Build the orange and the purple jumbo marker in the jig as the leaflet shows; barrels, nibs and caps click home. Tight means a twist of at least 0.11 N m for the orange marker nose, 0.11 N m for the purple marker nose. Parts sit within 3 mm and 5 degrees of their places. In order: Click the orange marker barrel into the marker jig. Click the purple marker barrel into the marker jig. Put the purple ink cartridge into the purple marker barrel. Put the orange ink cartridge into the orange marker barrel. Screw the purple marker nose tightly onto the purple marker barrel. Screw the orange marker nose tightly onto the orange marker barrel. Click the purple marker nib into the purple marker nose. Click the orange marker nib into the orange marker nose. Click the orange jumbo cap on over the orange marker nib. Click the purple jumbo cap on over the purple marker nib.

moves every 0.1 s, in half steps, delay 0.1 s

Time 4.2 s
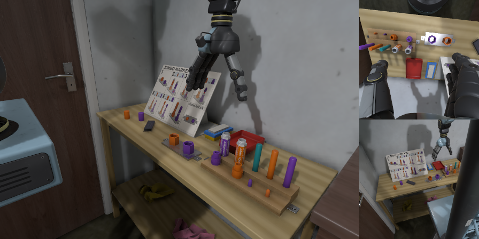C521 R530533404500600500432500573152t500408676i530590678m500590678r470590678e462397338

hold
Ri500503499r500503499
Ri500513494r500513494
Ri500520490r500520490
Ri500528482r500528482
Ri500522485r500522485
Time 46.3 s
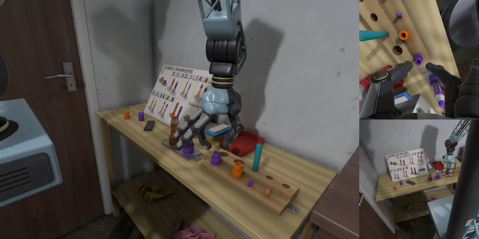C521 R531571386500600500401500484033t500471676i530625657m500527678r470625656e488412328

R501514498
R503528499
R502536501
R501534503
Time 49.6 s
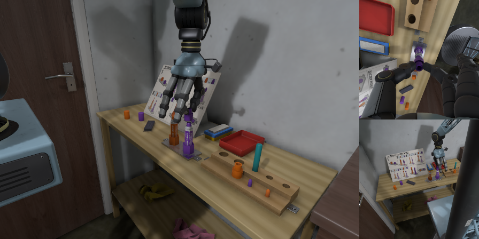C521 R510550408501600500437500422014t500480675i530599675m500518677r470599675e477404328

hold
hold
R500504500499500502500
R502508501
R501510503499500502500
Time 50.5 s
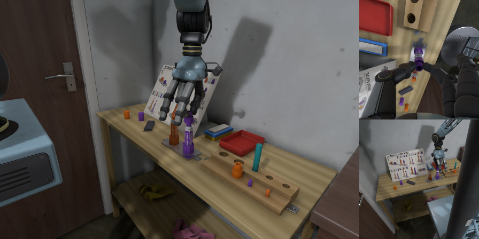C521 R510553408499600499437499422014t500480675i530599675m500518677r470598675e479406328

R500512500
R500512500
R500510500
R500508500
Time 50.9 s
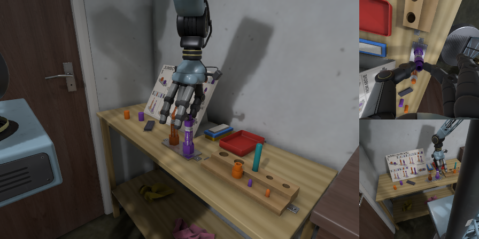C521 R510556408499600499437499422014t500480675i530599675m500518677r470598675e481407329

R500504500500502500500
R498502499500512500500
R498502499500526500500
R498502499500544500500
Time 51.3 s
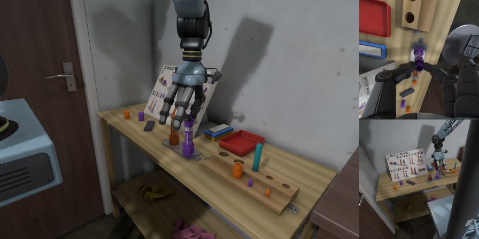C521 R510556408499600499433499426014t500480675i530599675m500518677r470598675e481407330

R498502499500562500500
R499502497500580500500
R498502499500594500500
R498502499499602497500
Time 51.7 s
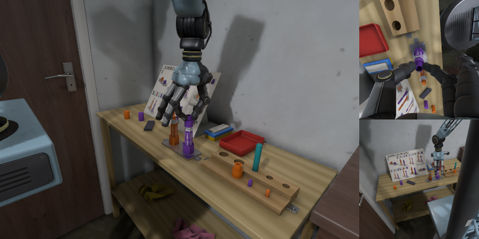C521 R510556408499600500406499466014t500480675i530599675m500518677r470598675e477405334

R498502499499604497500
R498502499501604498500
R500502500500604500500
R499500502500602500500
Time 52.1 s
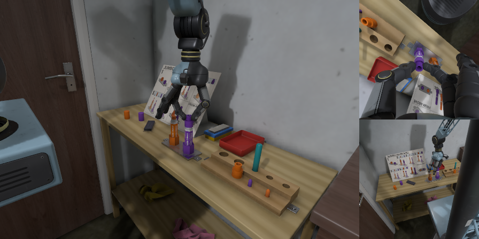C521 R510556408500600500408500538014t500480675i530599675m500518677r470598675e469401341

R499502502500602500500
R499502502500602500500
R499500502500600500500
R501500503500598500500
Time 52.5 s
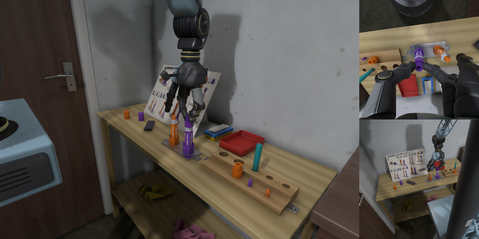C521 R509556408500600500457500590014t500480675i530599675m500518677r470598675e464400347

R501502503500598500500
R502502501500598500500
R502502501500596500500
R502502501500596500500
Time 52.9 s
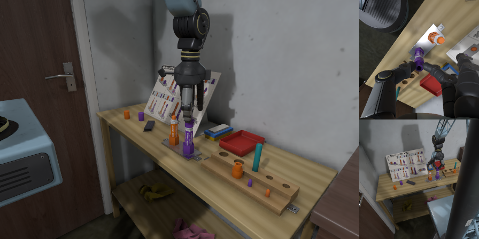C521 R509557409500600500527500596014t500480675i530599675m500518677r470598675e459399352

R502500501500596500500
R502500501500598500500
R502502501500598500500
R502502501500596500500
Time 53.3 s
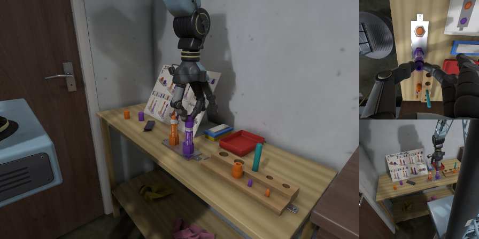C521 R510557409500600500583500556014t500480675i530599675m500518677r470598675e455399357

R502502501500596500500
R500502500500596500500
R501502498500598500500
R501502498500600500500
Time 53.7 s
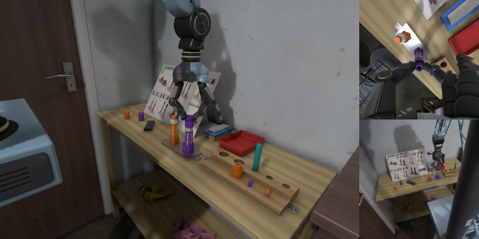C521 R510557409500600500599500489014t500480675i530599675m500518677r470598675e451399362

R501502498500600500500
R501502498500602500500
R501502498500602500500
R501502498500602500500
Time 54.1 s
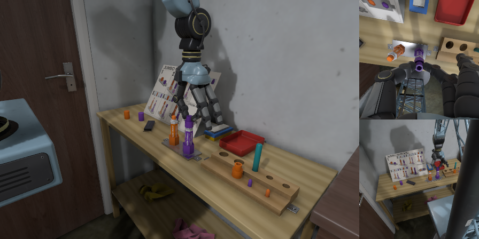C521 R510557409500600500566500425014t500480675i530599675m500518677r470598675e447400368

R501502498500600500500
R501502498500600500500e481506524
R499502497500602500500
R499502497500602500500
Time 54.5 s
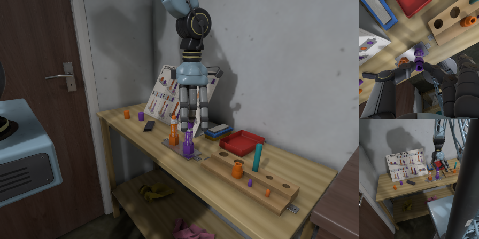C521 R511557408500600500499500400014t500480675i530599675m500518677r470598675e442401373

R498502499500602500500
R498502499500602500500
R498502499500598500500
R500500500500568500500
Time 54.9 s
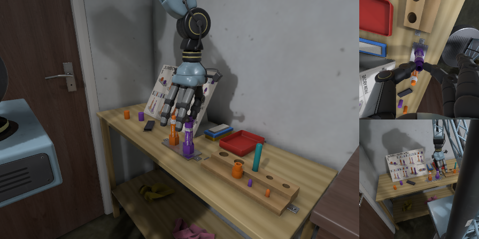C521 R510557408500600500431500427014t500480675i530599675m500518677r470598675e437403380

R500500500
hold
R500500500500500500500
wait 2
R500502500500494500500t500510496m500483494
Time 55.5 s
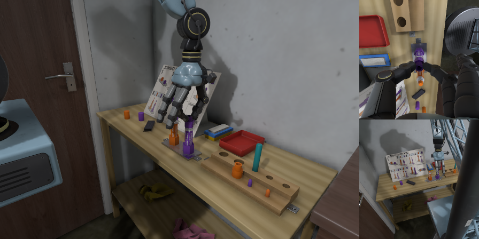C521 R510557408500600500417500444014t500480675i530599675m500518677r470598675e434404383

R500502500500486500500t500504499m500493498
R500500500500476500500t500499500m500500501
R500500500500462500500m500501500
R498500499500436500500t500499500
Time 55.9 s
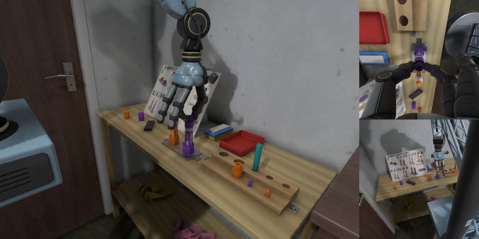C521 R510557408500600500423500436016t500479676i530599675m500519678r470598675e435404382

R497498501500414500500m500501499
R497498501500402500500t500498499m500502499
R497498501500398500500t500496500m500504500
R499498502500398500500t500496499
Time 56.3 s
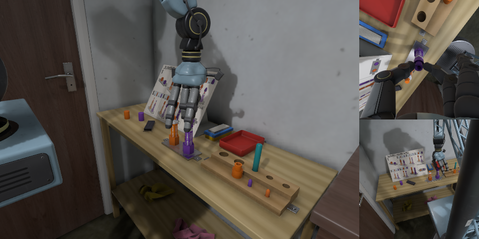C521 R510557408500600500469500405019t500477676i530599675m500520677r470598675e439402377

R500498500500400500500
R502500501500400500500t500498500i500512493m500502500r500512493
R502500501500400500500i500515491r500519488
R500498500500400500500i500515490r500519487
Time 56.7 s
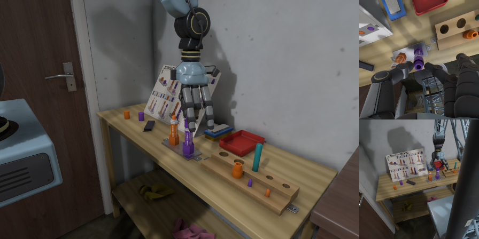C521 R510557408500600499541499409026t500474675i530600674m500523678r470600674e444400370

R500500500500400500500i500512491r500515489
R500500500500400500500i500511491r500509492
R500500500499400502500i500510492r500506495
R500500500499400502500r500502498
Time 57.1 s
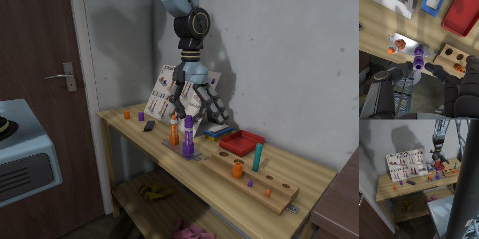C521 R510557409501600500592499460028t500473675i530618663m500524678r470622660e448399365

R500500500500400500500i500504497r500505496
R500500500502400501500
R500500500500400500500r500503497
R500500500500400500500
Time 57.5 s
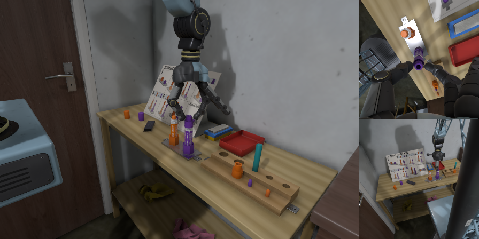C521 R510557409500600500595500532028t500473675i530625657m500524678r470624658e453399360

R499500502500400500500
R498500499499400502500
R500500500499400502500
R500500500500400500500
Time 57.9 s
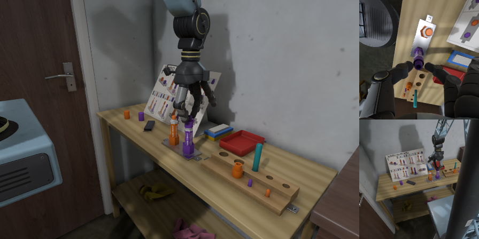C521 R510557409500600500549500587028t500473675i530624658m500524678r470624657e457399355

R499500497500400500500
R499500497500400500500
R500500500500400500500
R498500499500400500500e530506469
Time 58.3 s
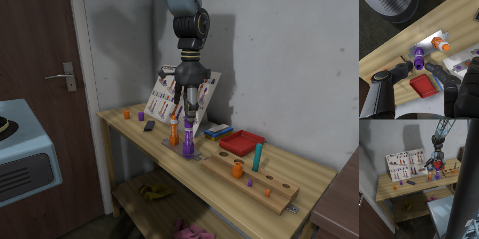C521 R510557409500600500478500598028t500473675i530624658m500524678r470625657e461400350

R498500499500400500500
R501500498500400500500
R500500500499400502500
R500500500499400502500
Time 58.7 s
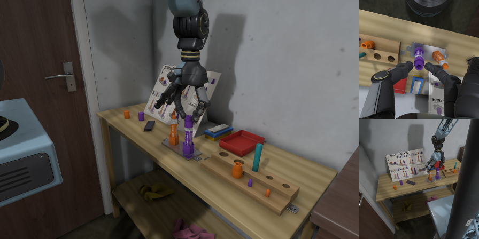C521 R510556408500600500419500558028t500473675i530624658m500524678r470625657e467401344

R501500498500400500500
R501500498500400500500
R501500498500400500500
R502502501500400500500
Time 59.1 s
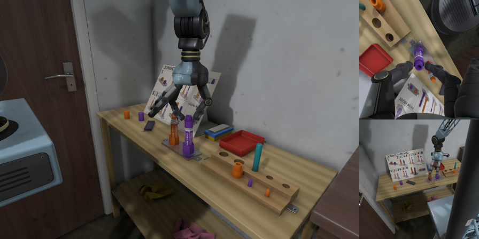C521 R510556408500600500401500488028t500473675i530624658m500524678r470625657e473403338

R501502498500400500500
R500500500500402500500
R500500500500432500500
R500500500500472500500
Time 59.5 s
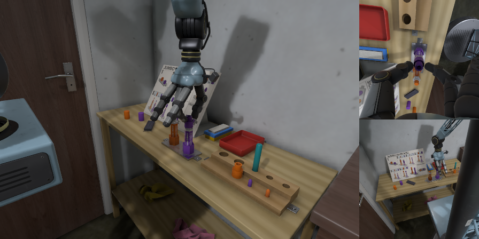C521 R510556408500600500434500425028t500473675i530624658m500524678r470625657e480407330

hold
hold
R500498500502506501500
R497498501500512500500t500503501m500497501
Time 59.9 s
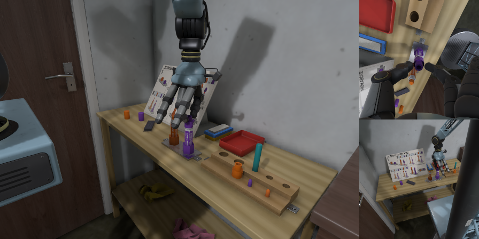C521 R510556408501600500444500417028t500473675i530624658m500524678r470625657e482407329

R497498501500520500500t500507501m500496501
R499498502500528500500t500504500m500496500
R501500498500542500500t500505500m500494500
R501500498500554500500t500503499m500496499
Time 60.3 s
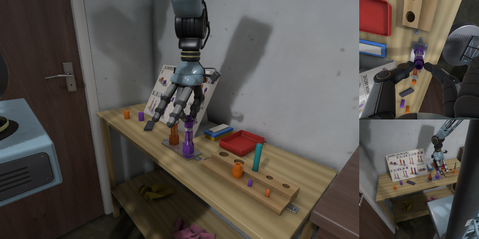C521 R510556408500600500433500426021t500477676i530624658m500521678r470625657e480406330

R498502499500574500500t500510497i500498501m500486495r500496504
R498502499500592500500t500518492i500495504m500474487r500493506
R499502502500602500500t500524489i500492507m500465482r500493506
R500500500500602500500i500493506m500467482r500492506
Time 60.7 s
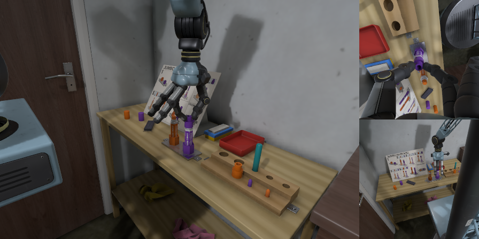C521 R510557408500600500405500469015t500479676i530619662m500517677r470622659e475404336

R500500500500602500500t500523490i500494504m500466483r500492506
R500500500500602500500i500494504r500492506
R500498500500602500500r500492505
R500500500500600500500r500492505
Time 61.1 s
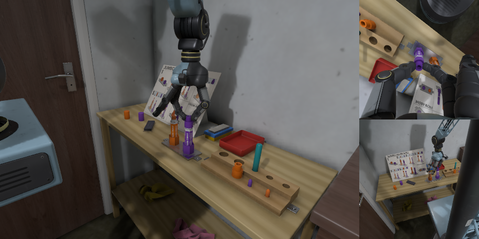C521 R510557408500600500409500542013t500480675i530608670m500517677r470613667e469401342

R500500500500598500500i500503498r500492505
R500500500500598500500i500503498r500492505
R500500500500598500500
R502500501500598500500
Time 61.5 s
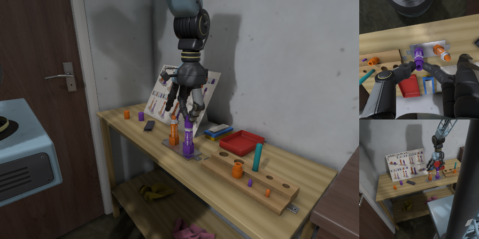C521 R510557408500600500460500592013t500481675i530605672m500517677r470603673e464400348

R502500501500596500500
R500500500498596499500
R500500500498598499500
R500500500500598500500
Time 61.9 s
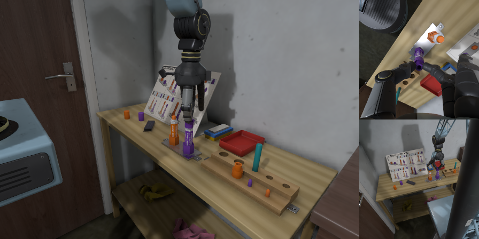C521 R510557409500600500529500596013t500481675i530605672m500517677r470600675e459399353

R500500500500598500500
R500500500500598500500
R500500500500598500500
R501498498500598500500
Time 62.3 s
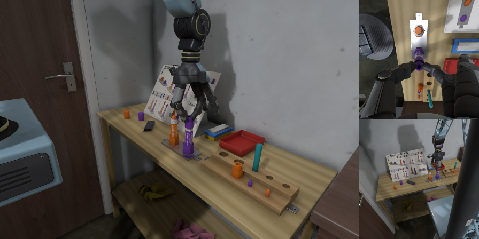C521 R510557409500600500585500553013t500481675i530605672m500517677r470600675e455399359

R501500498500598500500
R500500500500598500500
R498498499500598500500
R498500499500596500500
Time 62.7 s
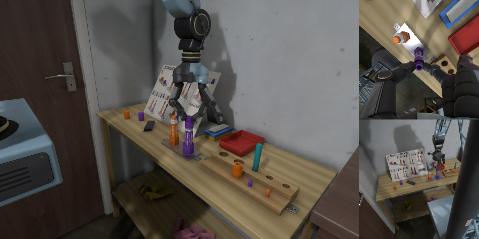C521 R510557409500600500599500484013t500481675i530605672m500517677r470600675e450399364

R498500499500596500500
R500500500500598500500
R500500500500598500500
R500498500500598500500
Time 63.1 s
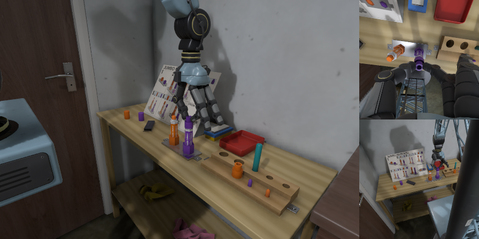C521 R510557408500600500565500424013t500481675i530605672m500517677r470600675e446400369

R498500499500600500500
R498500499500602500500
R498500499500602500500
R498500499500602500500
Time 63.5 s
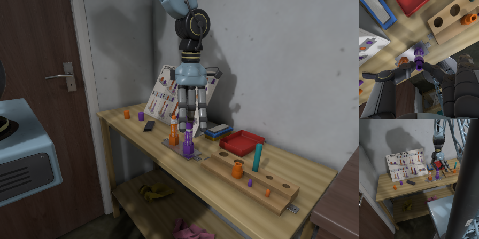C521 R510557408500600500498500400013t500481675i530605672m500517677r470600675e441401375

R498500499500602500500e477508526
R498500499500602500500
R500500500501584498500
R500498500501544498500
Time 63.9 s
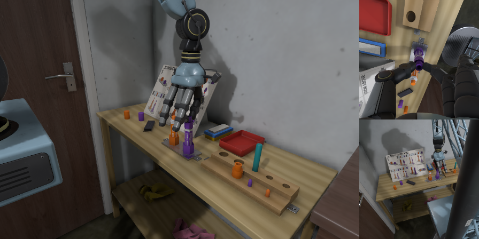C521 R510557408500600500430499428013t500481675i530605673m500517677r470600675e436403381

R500498500500512500500
hold
hold
R500500500500494500500t500513495i500502499m500480492
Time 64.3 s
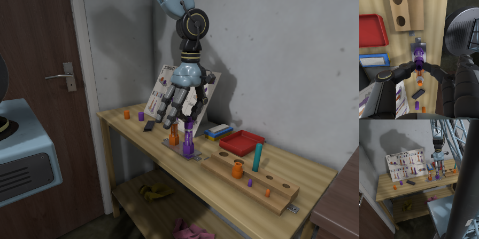C521 R510557408500600500418500443013t500481675i530605673m500517677r470600675e434404383

R500500500500486500500t500501500i500501500m500498500
R500498500500476500500t500499500m500501500
R500500500500464500500
R500502500500438500500t500500499m500500499
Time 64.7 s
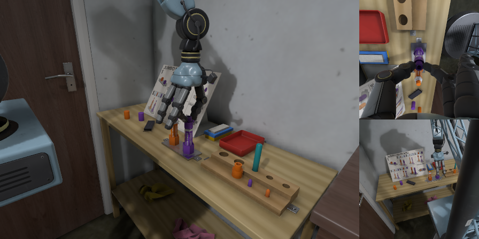C521 R510557408500600500423500436017t500479676i530605672m500519678r470600675e435404382

R500500500500412500500t500499499m500500499
R499500497500400500500t500496500i500502499m500504500r500502499
R499500497500400500500t500495500
R500500500500400500500
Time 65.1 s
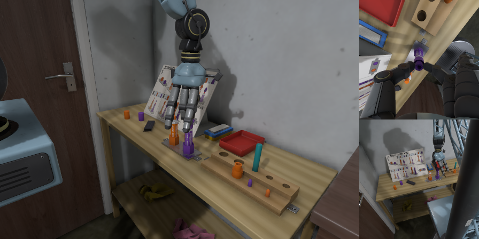C521 R510557408500600500470500405020t500477675i530604673m500520677r470600675e439402377

R500498500500400500500
R500500500500400500500i500509493r500511493
R500500500500400500500m500501500r500513491
R502498501500398500500i500510493r500514491
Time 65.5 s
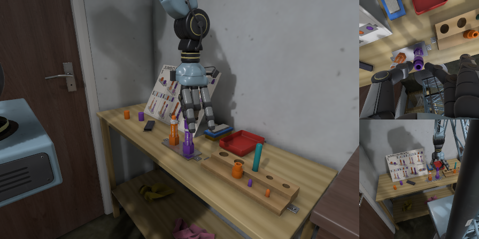C521 R510558408500600499541499409027t500473675i530607671m500524678r470603673e444400371

R502498501500398500500i500513490r500513490
R500500500500400500500i500510492r500511491
R499500502499400502500i500507494m500501500
R500500500499400502500r500505496
